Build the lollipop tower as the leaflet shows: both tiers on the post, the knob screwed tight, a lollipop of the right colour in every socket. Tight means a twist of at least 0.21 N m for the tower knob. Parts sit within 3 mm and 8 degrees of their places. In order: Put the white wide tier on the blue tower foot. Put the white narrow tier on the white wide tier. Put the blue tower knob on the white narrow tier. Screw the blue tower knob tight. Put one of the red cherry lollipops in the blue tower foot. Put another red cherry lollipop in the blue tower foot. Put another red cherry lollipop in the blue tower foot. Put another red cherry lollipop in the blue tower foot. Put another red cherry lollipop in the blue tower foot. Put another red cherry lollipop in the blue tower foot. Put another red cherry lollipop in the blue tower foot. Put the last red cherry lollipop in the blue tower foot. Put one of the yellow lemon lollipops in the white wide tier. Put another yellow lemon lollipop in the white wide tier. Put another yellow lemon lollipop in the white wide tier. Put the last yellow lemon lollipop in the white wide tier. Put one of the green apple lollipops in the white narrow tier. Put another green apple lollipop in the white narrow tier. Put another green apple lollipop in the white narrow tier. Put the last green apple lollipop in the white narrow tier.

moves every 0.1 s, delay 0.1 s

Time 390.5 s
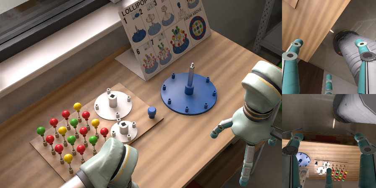C548 R563699383500600500407500463142t500418647i571541647m429541647e629663381 L489719350500600500593500537142t500582647i571459647m429459647e440672301

R501499499 L501499499
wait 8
Rt500501500i499500500m501500500
R500497499t500509500i492496500m508496500
R500495499t500512500i490494500m510494500
Rt500511500i491494500m509494500
Rt500508499i491495499m509495499
Rt500506500i491495500m509495500
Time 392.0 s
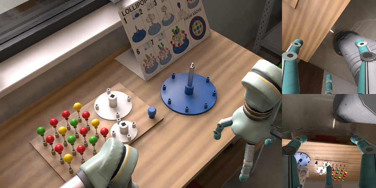C548 R563698383500600500407500463124t500430647i561535647m439535647e629663380 L489719350500600500593500537142t500582647i571459647m429459647e440672301

Rt500505500i491495500m509495500
Rt500506500i490494500m510494500
Rt500507500i490494500m510494500
Rt500508500i490494500m510494500
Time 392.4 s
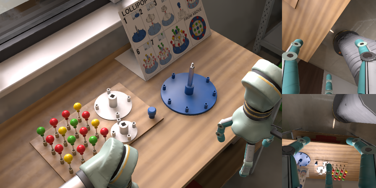C548 R563698383500600500407500463103t500437647i550529647m450529647e629663380 L489719350500600500593500537142t500582647i571459647m429459647e440672301

R501498498t500508500i490494500m510494500
Rt500508500i490494500m510494500
R502498498t500508500i490494500m510494500
R501498498t500508500i489494500m511494500
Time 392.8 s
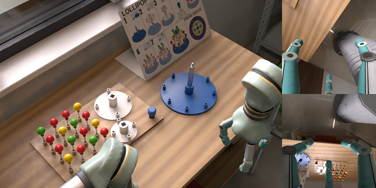C548 R563698383500600500407500463077t500447647i538522647m462522647e629663380 L489719350500600500593500537142t500582647i571459647m429459647e440672301

Rt500511500i495497500m505497500
Rt500512500i495497500m505497500
Rt500512500i497498500m503498500
R501498499t500503499i495497498m505497498 L500498499
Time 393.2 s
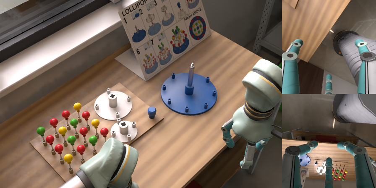C548 R563697383500600500407500463056t500460647i529517647m471517647e629662380 L489719350500600500593500537142t500582647i571459647m429459647e440672301

R501494499t500511497i483490494m517490494e499496501 L500494499e500496501
R501487499t500503499i496498499m504498499e499488501 L500486499e500488501
R501477499t500512497i488493496m512493496e499479501 L501477499e501479501
R501470498t500499502i509505503m491505503e498473499 L501469499e501473501
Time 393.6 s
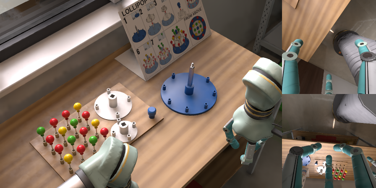C548 R563696383500600500407500463031t500470645i518510644m482510644e629661380 L489717350500600500593500537142t500582647i571459647m429459647e440670301

R501468498e498471499 L501468499e502472501
R501470499e498472499 L501469499e502473501
R500474499e498476500 L501474499e501475502
R500475499e498477501 L501475499e501476501
